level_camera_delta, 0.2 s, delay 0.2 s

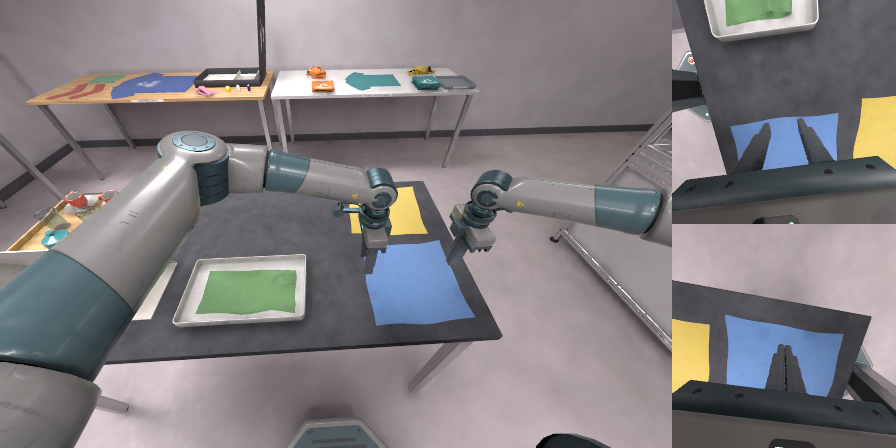R 341 595 433, -1 100 0, 8 0 -100, 1. L 86 580 417, -1 100 0, -8 0 100, 50. Base. Camera 677, 0 71 70, 100 0 0

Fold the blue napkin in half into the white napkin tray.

R510534501500500500505 L536543499501500499500 B500500500
